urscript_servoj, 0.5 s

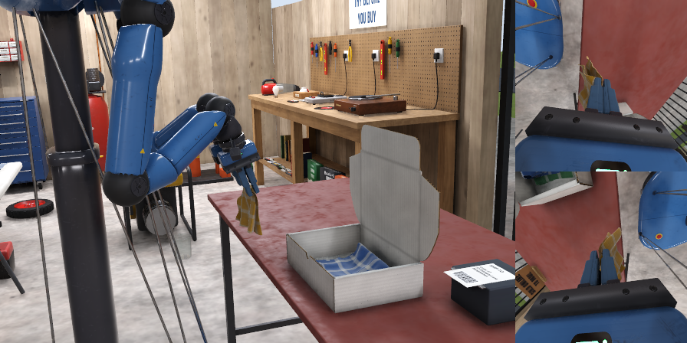R joints -34 -22 140 -9 -102 -59, 317 -98 167, 32 3 -95, -95 1 -32, 9. L joints -50 -12 133 -14 -107 -45, 317 14 168, 33 -4 -94, 94 1 33, 4. Torso joints 725. Base. Camera -13 -1430 527, 25 94 -22, 96 -26 -5
servoj([-0.5856, -0.3755, 2.4497, -0.1545, -1.7763, -1.0365]) # right
rq_move(231) # right
servoj([-0.8736, -0.2022, 2.3184, -0.2407, -1.8610, -0.7893]) # left
rq_move(245) # left
set_torso([0.725])
set_base([0.000, 0.000, 0.0000])

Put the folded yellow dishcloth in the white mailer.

servoj([-0.5889, -0.3762, 2.4507, -0.1559, -1.7767, -1.0335]) # right
rq_move(241) # right
servoj([-0.8746, -0.2037, 2.3200, -0.2415, -1.8609, -0.7883]) # left
rq_move(238) # left
set_base([0.001, -0.118, -0.0057])
